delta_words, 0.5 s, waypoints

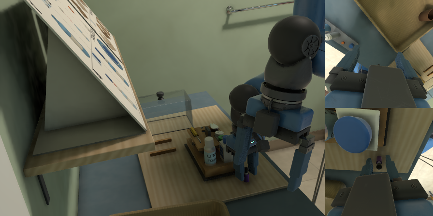R 166 572 773, 0 100 -1, 89 1 45, 35. L 140 358 487, -20 98 -6, -69 -9 72, 94. Base. Camera 1412, -5 41 91, 99 12 0

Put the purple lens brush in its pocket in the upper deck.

R right 0 tipaway 0 close 33 L right 0 B500500500
